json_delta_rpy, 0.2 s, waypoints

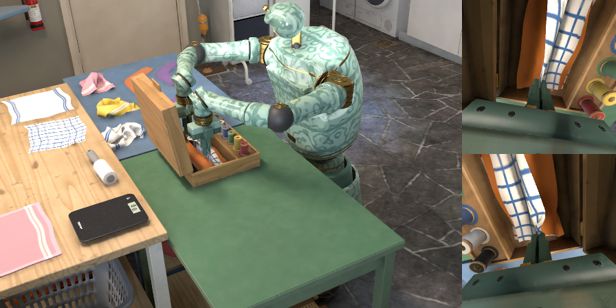R 578 -84 886, 2 0 -100, 100 0 2, 3. L 582 94 886, -1 0 -100, -100 0 1, 2. Base. Camera 1271 1749 1966, -37 -77 -52, -89 46 -5

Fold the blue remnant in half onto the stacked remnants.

{"right": {"position": {"x": 9.4, "y": 0.0, "z": -8.8}, "rotation": {"roll": 0.0, "pitch": -0.1, "yaw": 0.0}, "grip": 0.05}, "left": {"position": {"x": 9.9, "y": -0.2, "z": -8.9}, "rotation": {"roll": 0.0, "pitch": -0.1, "yaw": 0.0}, "grip": 0.03}}
